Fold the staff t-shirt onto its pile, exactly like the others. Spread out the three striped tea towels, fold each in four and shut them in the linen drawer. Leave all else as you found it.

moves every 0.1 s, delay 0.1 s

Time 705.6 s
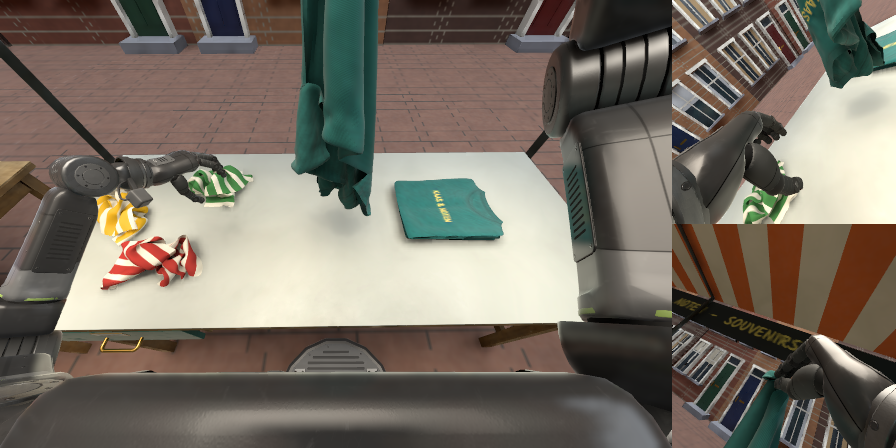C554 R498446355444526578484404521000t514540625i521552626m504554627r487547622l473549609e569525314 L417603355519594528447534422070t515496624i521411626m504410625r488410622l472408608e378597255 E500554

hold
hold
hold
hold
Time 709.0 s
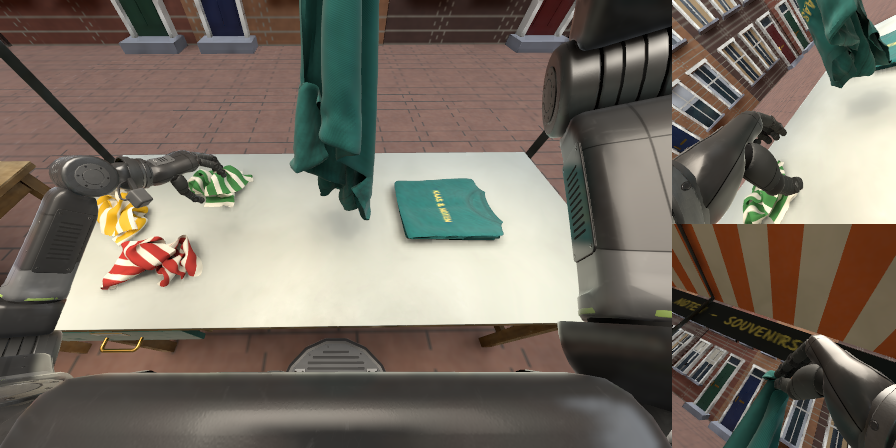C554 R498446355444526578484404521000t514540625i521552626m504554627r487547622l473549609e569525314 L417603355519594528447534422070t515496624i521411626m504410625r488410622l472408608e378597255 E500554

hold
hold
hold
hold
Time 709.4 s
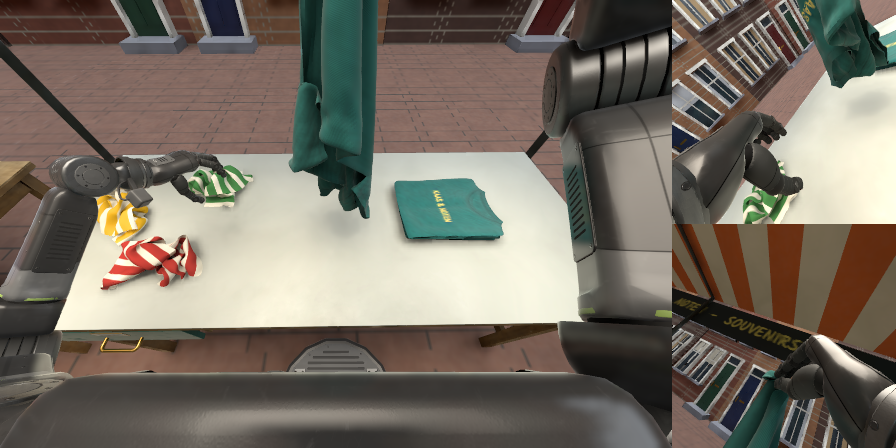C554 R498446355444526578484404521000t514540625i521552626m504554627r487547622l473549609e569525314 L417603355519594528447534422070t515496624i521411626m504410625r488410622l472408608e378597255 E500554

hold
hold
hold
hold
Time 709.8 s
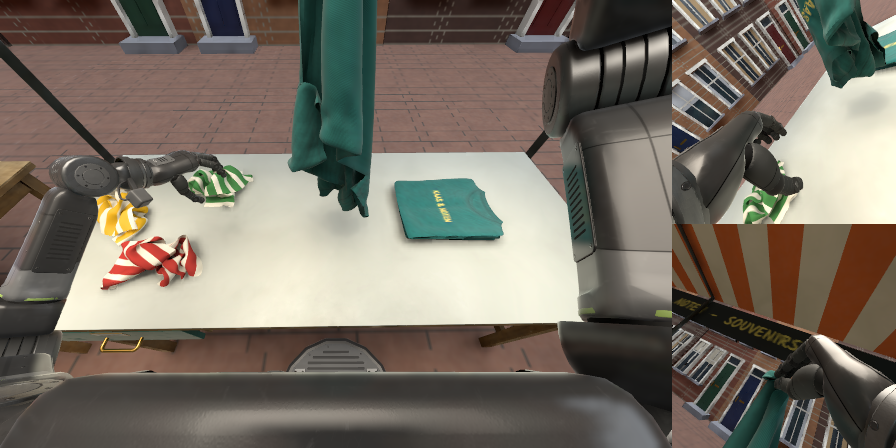C554 R498446355444526578484404521000t514540625i521552626m504554627r487547622l473549609e569525314 L417603355519594528447534422070t515496624i521411626m504410625r488410622l472408608e378597255 E500554

hold
hold
hold
hold
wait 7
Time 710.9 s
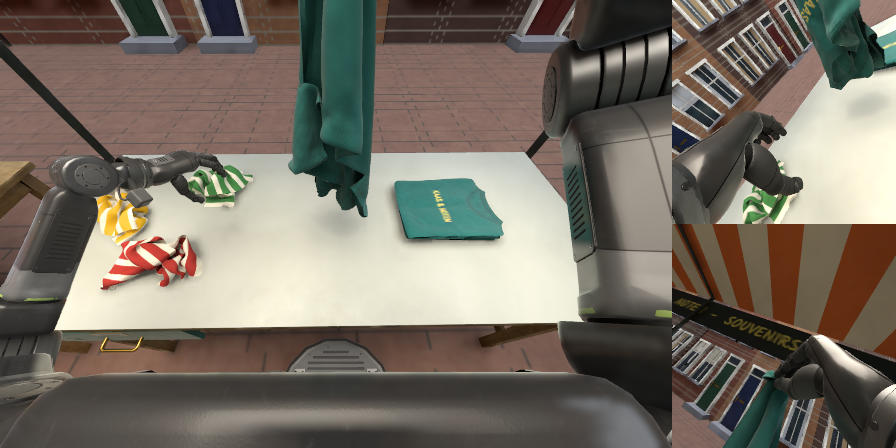C554 R498446355444526578484404521000t514540625i521552626m504554627r487547622l473549609e569525314 L417603355519594528447534422070t515496624i521411626m504410625r488410622l472408608e378597255 E500554

hold
hold
hold
hold
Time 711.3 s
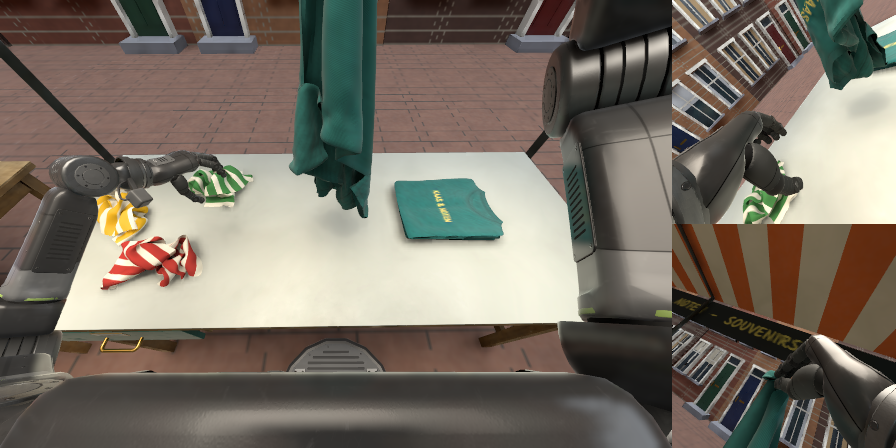C554 R498446355444526578484404521000t514540625i521552626m504554627r487547622l473549609e569525314 L417603355519594528447534422070t515496624i521411626m504410625r488410622l472408608e378597255 E500554

hold
hold
hold
hold
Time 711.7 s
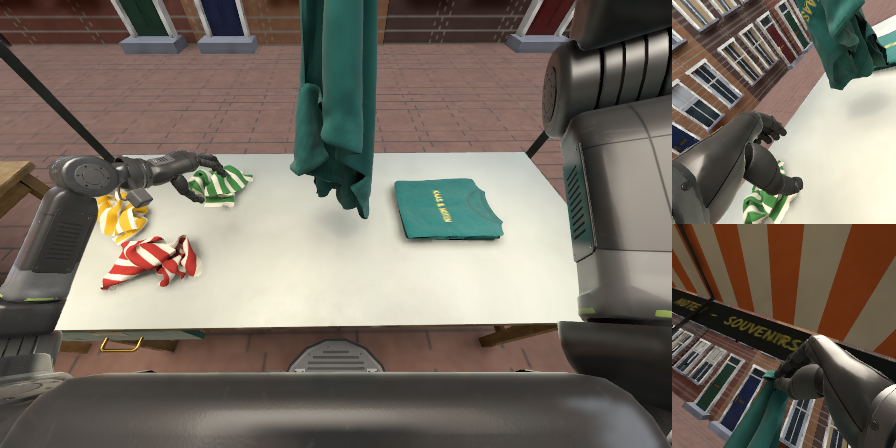C554 R498446355444526578484404521000t514540625i521552626m504554627r487547622l473549609e569525314 L417603355519594528447534422070t515496624i521411626m504410625r488410622l472408608e378597255 E500554

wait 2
L504500498502502498500t500499500i500501500m500502500r500502500l500501500
L509501497505504495500t500495500i500504500m500505500r500505500l500504501
L513502496508506492500m500505500r500505500l500504501
L515502495509508490500i500502500m500501500
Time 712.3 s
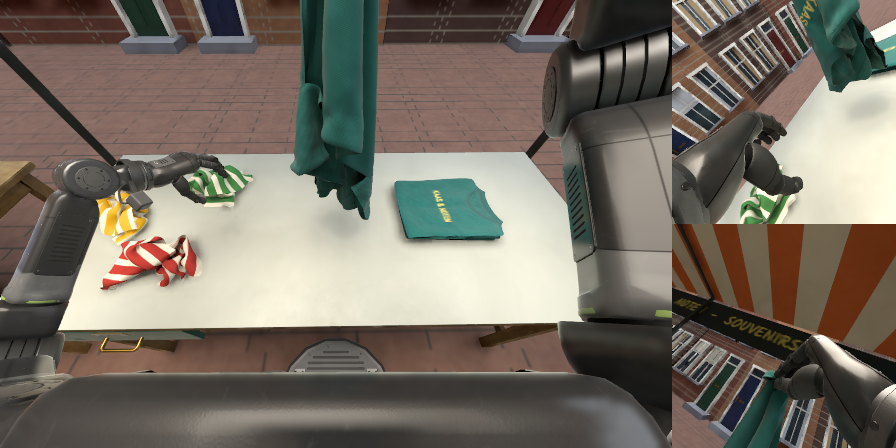C554 R498446355444526578484404521000t514540625i521552626m504554627r487547622l473549609e569525314 L419604355523592530446538425067t515494624i521412626m504412625r488412622l472410609e379599254 E500554

L515503495510508490500t500487500i500506500m500503500
R502498498 L516503495510508490500t500498500i500501500m500501500l500501500
L516504495510508489500t500502500
L515503495510508489500
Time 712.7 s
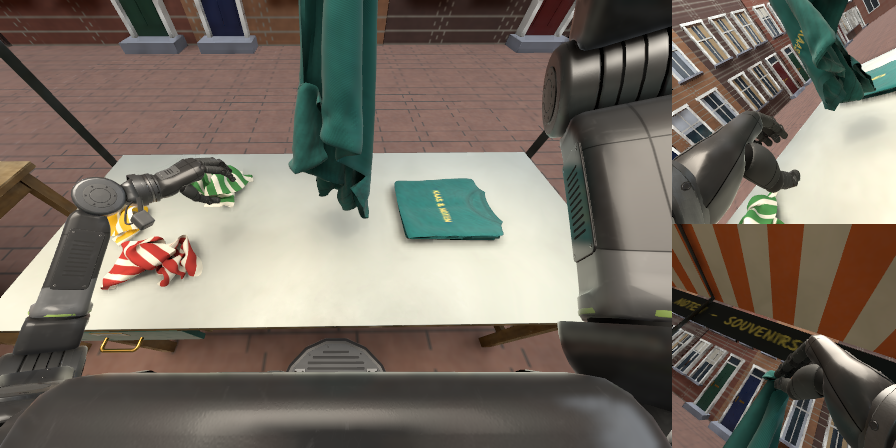C554 R498446355444526578484404521000t514540625i521552626m504554627r487547622l473549609e569525314 L426605353542582540445558439054t515486625i521417626m504416625r488415622l472413609e387609249 E500554

L516504495510508489500
L516504496509508490500
R501499498 L517504496509508490500
L516503496510508490500
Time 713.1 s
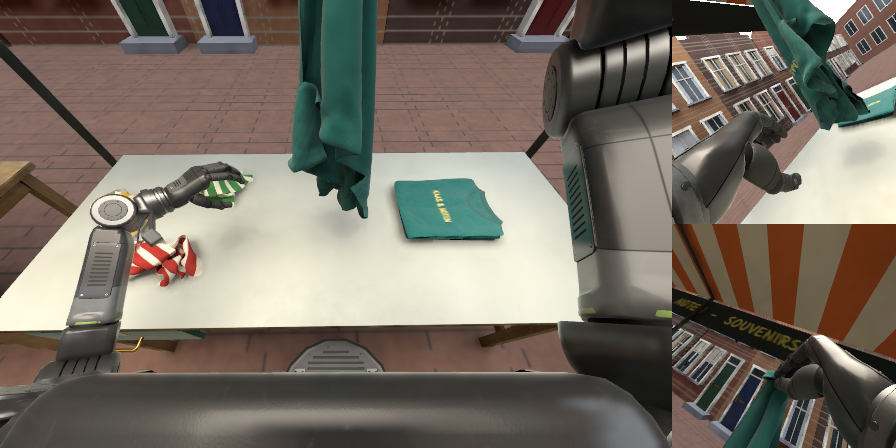C554 R498446355444526578484404521000t514540625i521552626m504554627r487547622l473549609e569525314 L433606352558568545449574455060t515490625i521416626m504416625r488415622l472413609e397617249 E500554

L516504495510508490500
L516504496509508490500
L514503497507507492500
L510502497506505494500
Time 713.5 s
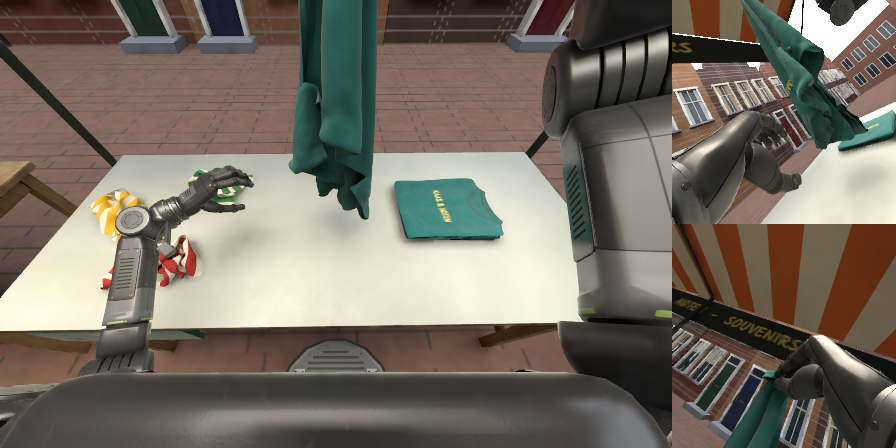C554 R498446355444526578484404521000t514540625i521552626m504554627r487547622l473549609e569525314 L439608351571554546456584470060t515490625i521416626m504416625r488415622l472413609e404621251 E500554

L506500498
L503499498501501499500
hold
hold
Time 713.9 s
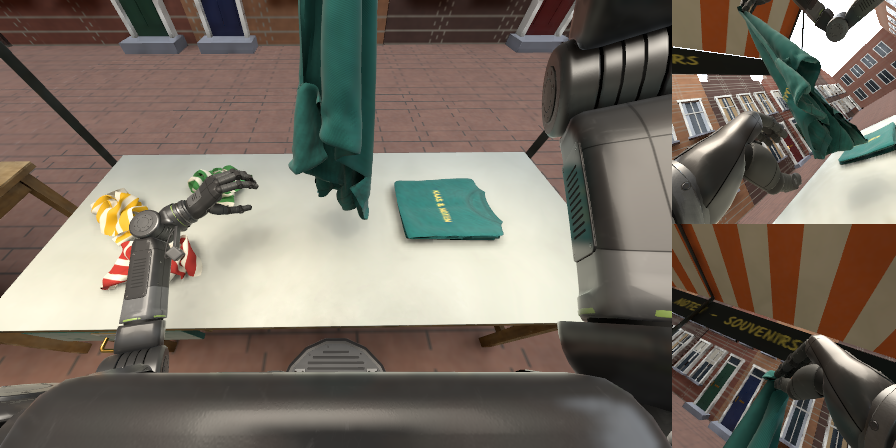C554 R498446355444526578484404521000t514540625i521552626m504554627r487547622l473549609e569525314 L442608350576547545460588476060t515490625i521416626m504416625r488415622l472413609e408623252 E500554

hold
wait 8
R503499498 B500501500
R504499498 B500502500
R504498498 B500503500
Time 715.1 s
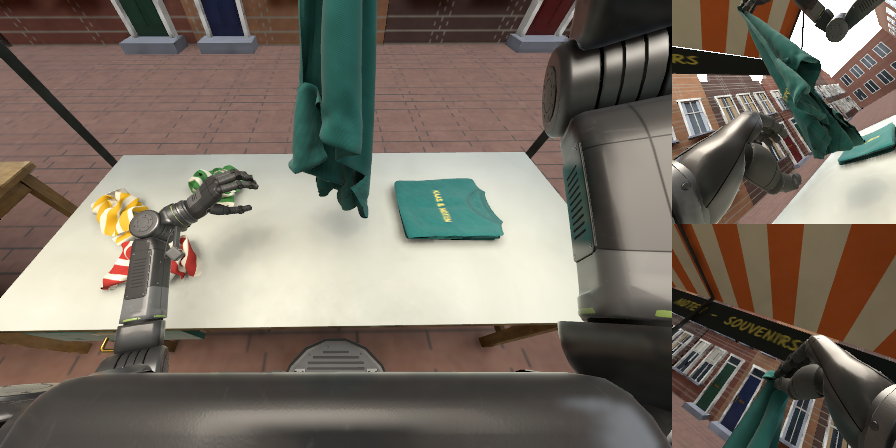C554 R498446355444526578485404521000t514540625i521552626m504554627r487547622l473549609e569525314 L442608350576547545460588476060t515490625i521416626m504416625r488415622l472413609e408623252 E500554

R504498498 B500504500
R506498497 B501504500
R507499497 B501505500
R509499498 B500506500
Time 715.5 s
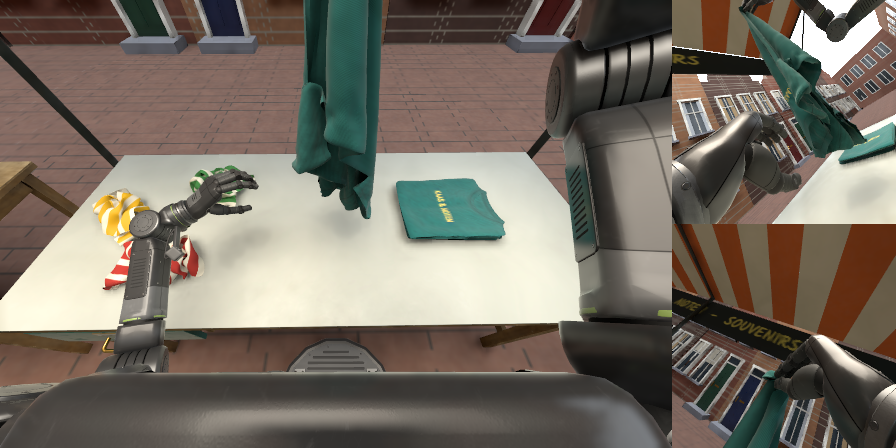C554 R500446355444526578484404521000t514540625i521552626m504554627r487547622l473549609e570526313 L442608350576547545460588476060t515490625i521416626m504416625r488415622l472413609e408623252 E500554

R509499499 B500507500
R509498497 B501508500
R510499497 B501509500
R511499498 L500499500 B501510500
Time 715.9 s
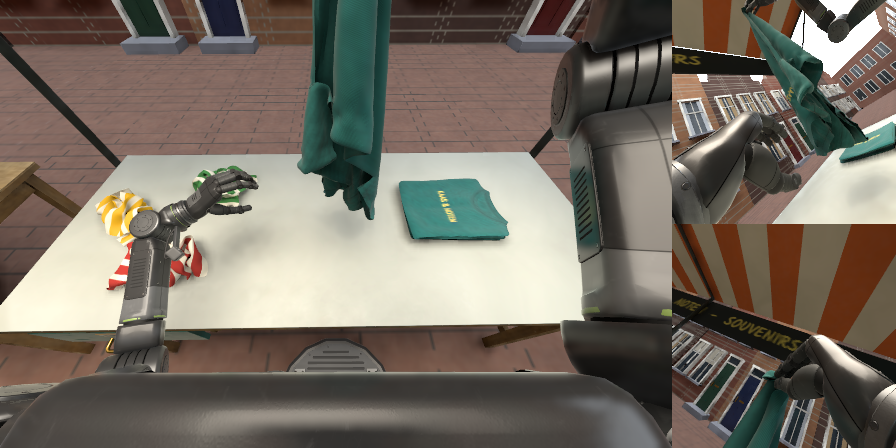C554 R504446355444526578485404521000t514540625i521552626m504554627r487547622l473549609e573526313 L442608350576547545460588476060t515490625i521416626m504416625r488415622l472413609e408623252 E500554

R512499498 B501511500
R513498497 B501511500
R513499497 B500512500
R514499497 B500512500
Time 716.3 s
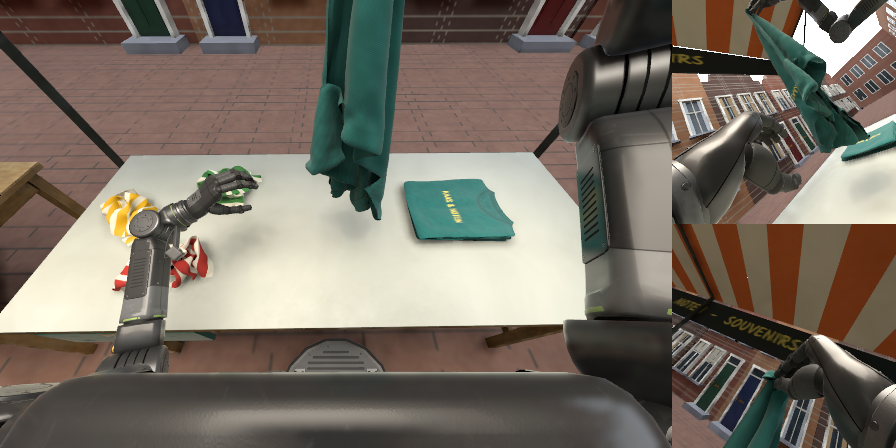C554 R508446354444526578484404521000t514540625i521552626m504554627r487547622l473549609e576527313 L442608350576547545460588476060t515490625i521416626m504416625r488415622l472413609e409623252 E500554

R515499497 B501513500
R516498497 B501514501
R516499498 B501514501
R516499497 B501515500
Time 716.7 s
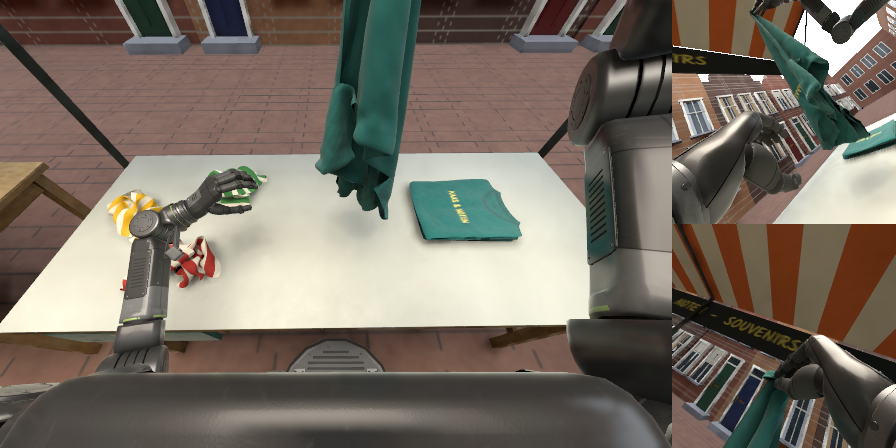C554 R515446354444526578485404521000t514540625i521552626m504554627r487547622l473549609e580528312 L442608350576547545460588476060t515490625i521416626m504416625r488415622l472413609e408623252 E500554

R517498497 B502515500
R518498497 B501515500
R518499497 B501516500
R518499497 B501517500
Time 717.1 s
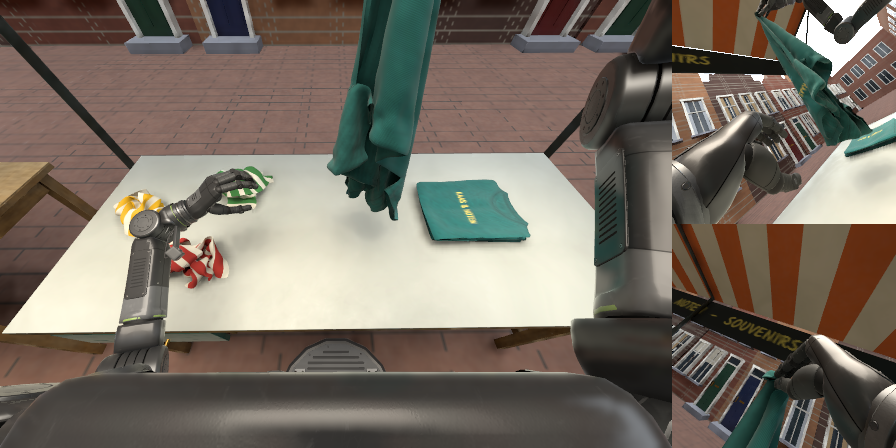C554 R522446354444526578485404521000t514540625i521552626m504554627r487547622l473549609e584529310 L442608350576547545460588476060t515490625i521416626m504416625r488415622l472413609e408623252 E500554

R518498497 B501516500
R518499497 B501517500
R519499496 B502517500
R519499497 B502517500
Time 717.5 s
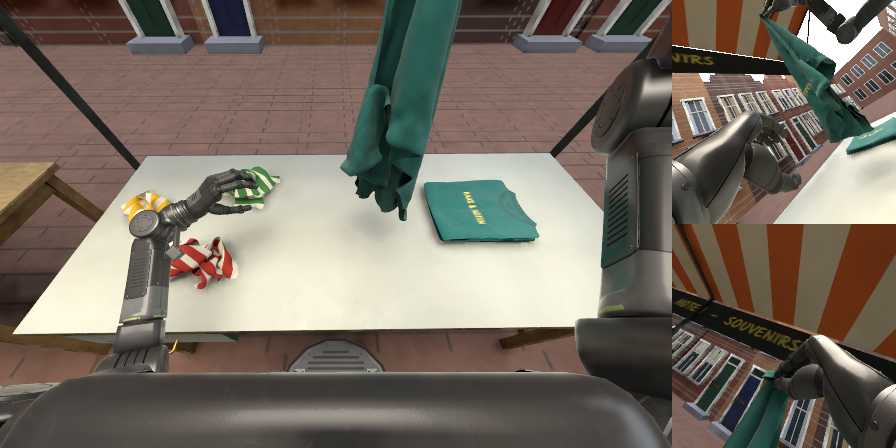C554 R528446353444526578485404521000t514540625i521552626m504554627r487547622l473549609e588530309 L442608350576547545460588476060t515490625i521416626m504416625r488415622l472413609e409623252 E500554

R519499498 B501517500
R519499498 B501517500
R519498496 B501517500
R518498496 B501517501
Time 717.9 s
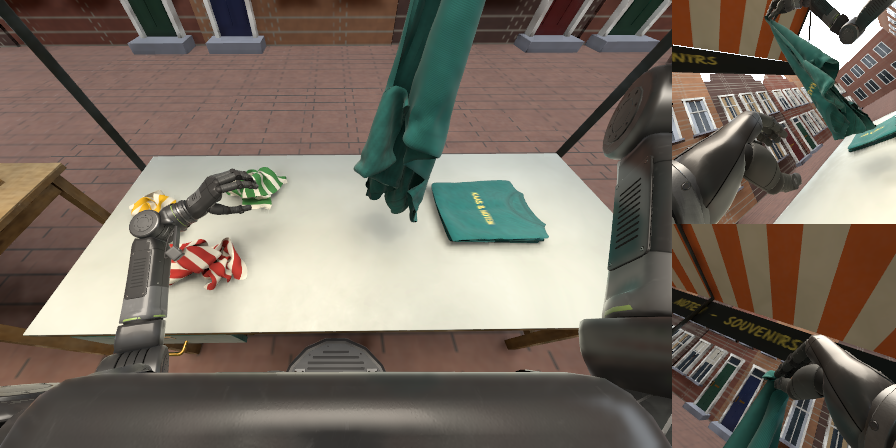C554 R536446353444526578485404521000t514540625i521552626m504554627r487547622l473549609e592531308 L442608350576547545460588476060t515490625i521416626m504416625r488415622l472413609e409623252 E500554

R519499496 B501517501
R518499497 B502517500
R518499497 B502517500
R518499498 B501516500
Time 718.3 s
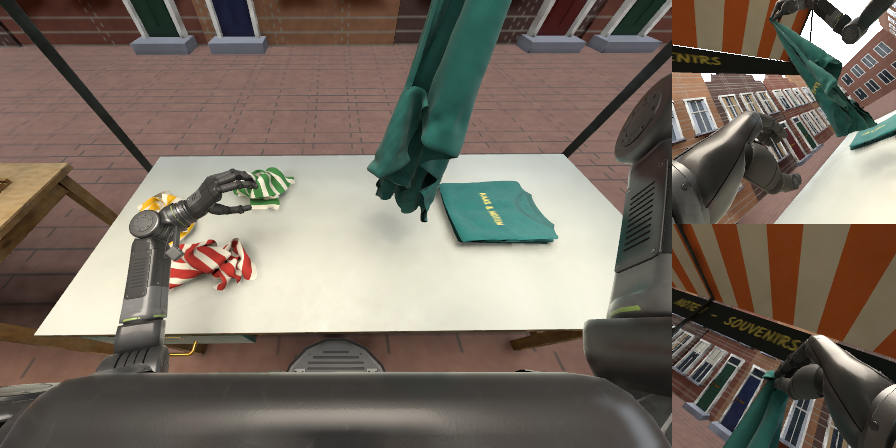C554 R543446352444526578485403521000t514540625i521552626m504554627r487547622l473549609e595532306 L442608350576547545460588476060t515490625i521416626m504416625r488415622l472413609e409623252 E500554

R517499498 B501516500
R517498496 B501516500
R517498496 B501515500
R515499497500501500500 B501514500
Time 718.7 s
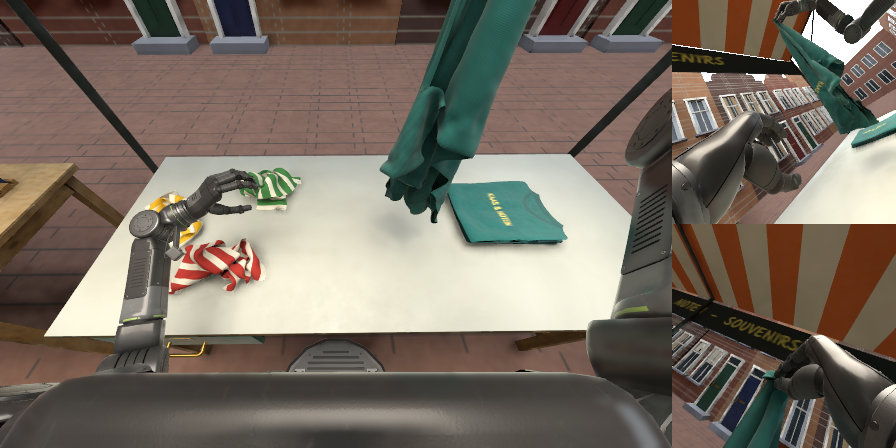C554 R551446351444526578485403521000t514540625i521552626m504554627r487547622l473549609e598533304 L442608350576547545460588476060t515490625i521416626m504416625r488415622l472413609e408623252 E500554

R516499497 B501514500
R515499498 B501514500
R514499497 B501513500
R513499497 B501513500
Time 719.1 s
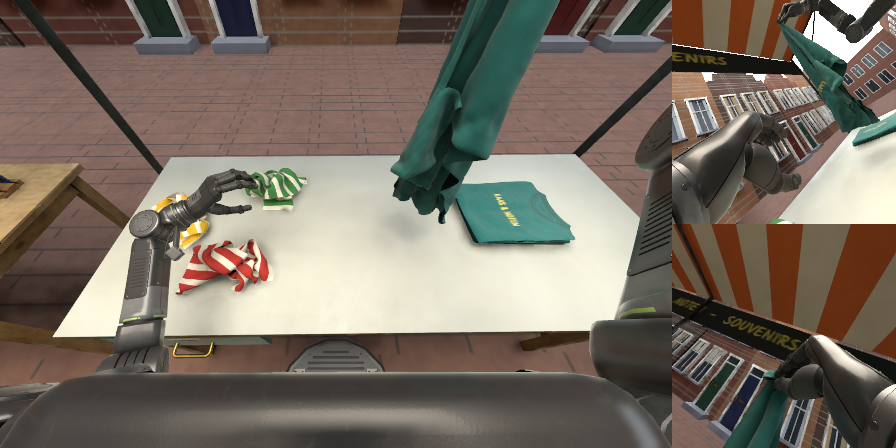C554 R557446351444526579485404522000t514540625i521552626m504554627r487547622l473549609e601534302 L442608350576547545460588476060t515490625i521416626m504416625r488415622l472413609e408623252 E500554

R513498497 B501512500
R512498498 B501511500
R511499498 B501510500
R512499498 B501510500
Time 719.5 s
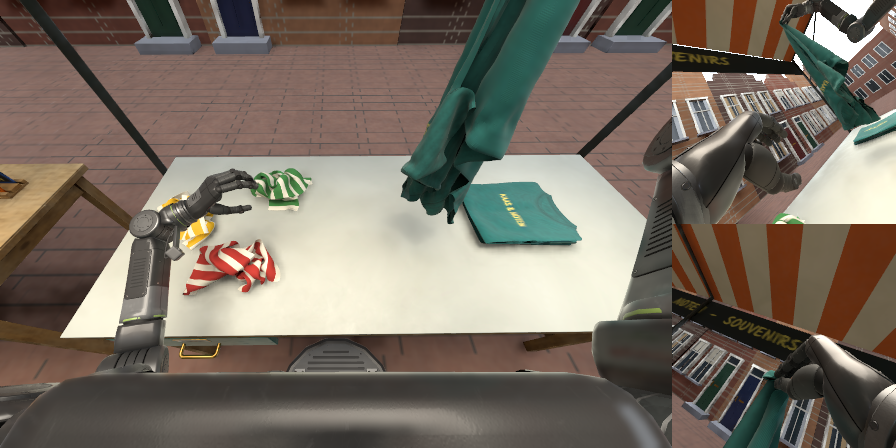C554 R562446351444526579485404521000t514540625i521552626m504554627r487547622l473549609e603534301 L442608350576547545460588476060t515490625i521416626m504416625r488415622l472413609e408623252 E500554

R510499498 B500509501
R508498497 B500508501
R507499497 B501507500
R507499497 B501507499
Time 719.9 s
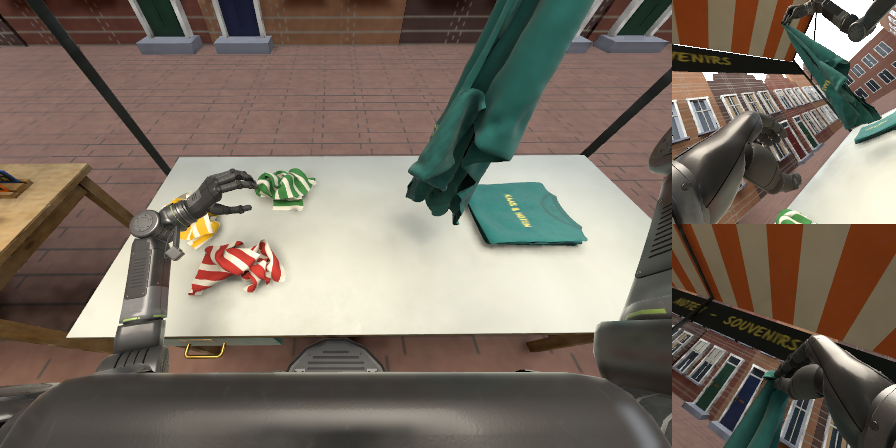C554 R566446350444526579485404521000t514540625i521552626m504554627r487547622l473549609e604534301 L442608350576547545460588476060t515490625i521416626m504416625r488415622l472413609e408623252 E500554

R506499499 B500506500
R505499499 B500504500
R504498497 B500503500
R504499497 B500503500
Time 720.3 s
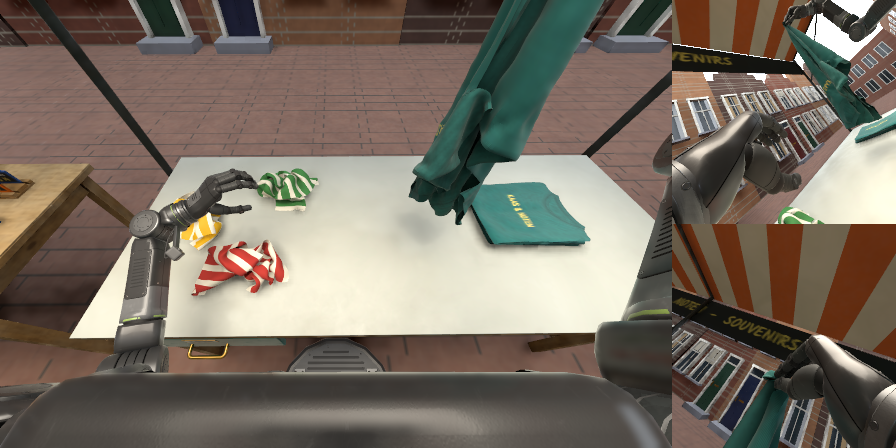C554 R568446350444526579485404522000t514540625i521552626m504554627r487547622l473549609e605534300 L442608350576547545460588476060t515490625i521416626m504416625r488415622l472413609e408623252 E500554

R503498498
B500501500
hold
hold
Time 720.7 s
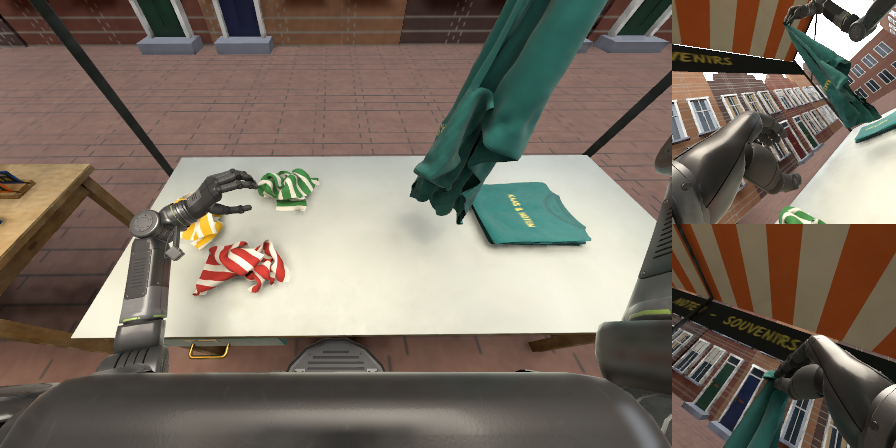C554 R569446350444526579485404522000t514540625i521552626m504554627r487547622l473549609e605534300 L442608350576547545459588476060t515490625i521416626m504416625r488415622l472413609e408623252 E500554

hold
hold
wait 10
L500499500t500501500i500499500m500499500r500499500l500499500
L503499507498497502500t500507500i500494500m500493500r500494500l501497500
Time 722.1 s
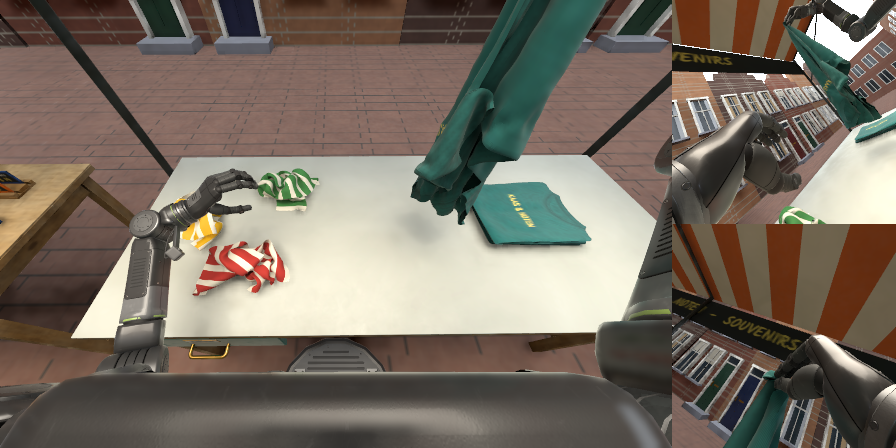C554 R569446350444526579485404522000t514540625i521552626m504554627r487547622l473549609e604534300 L442608350576547545459588476060t515490625i521416626m504416625r488415622l472413609e408623252 E500554

L506499516495493504500t500512500i500488500m500488500r500488500l501493498
L509499524493490505500t500516500i500484500m500484500r500488500l500488495
L511500528492488506500r500490500l499489495
L511502530491487507500r500494500
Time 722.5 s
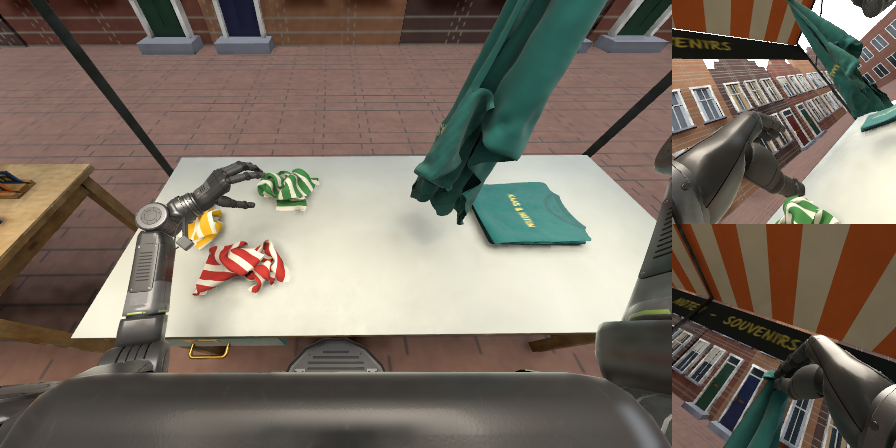C554 R569446350444526579485404522000t514540625i521552626m504554627r487547622l473549609e604534300 L444609358568555548458584465090t515505625i521400626m504401626r488403622l473403606e407622255 E500554

L511504529491486507500l500498499
L511505529491486507500
L510506528491486507500r500499500
L509508527491486508500
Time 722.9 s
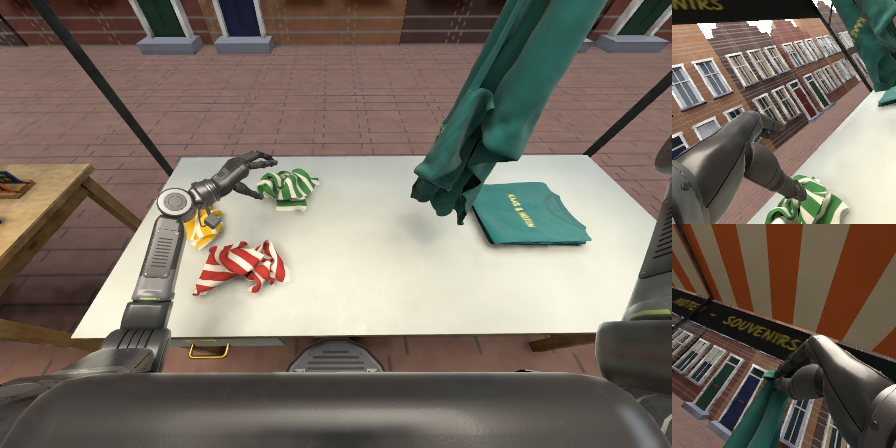C554 R569446350444526579485404522000t514540625i521552626m504554627r487547622l473549609e604534300 L448612371552568551458573446095t515508624i521398625m504398625r488398622l472399604e406620261 E500554

L510510526491486508500
L510510525492486507500l500499500
L509511524492486507500
L508513523491486507500
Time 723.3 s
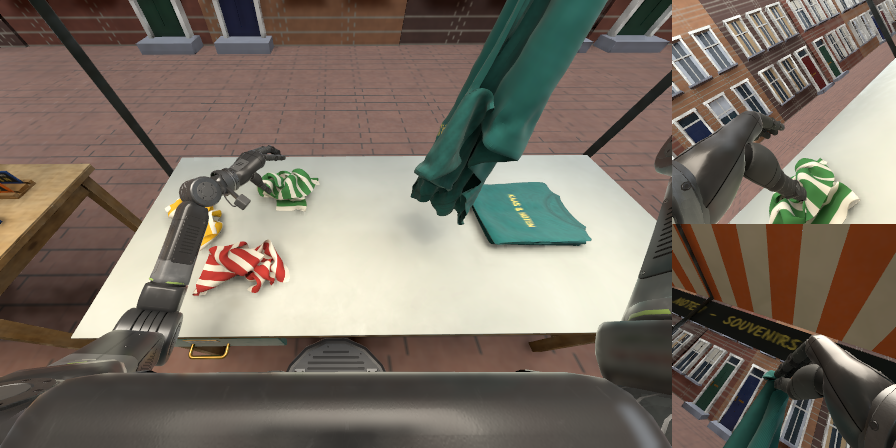C554 R569446350444526579485404522000t514540625i521552626m504554627r487547622l473549609e604534299 L452617383532580550464559428095t515508624i521398625m504398625r487398622l472399604e411618271 E500554

L508514523491486507500
L508515522491486508500
L507516521491486508500
L506520519492487505500e523494519
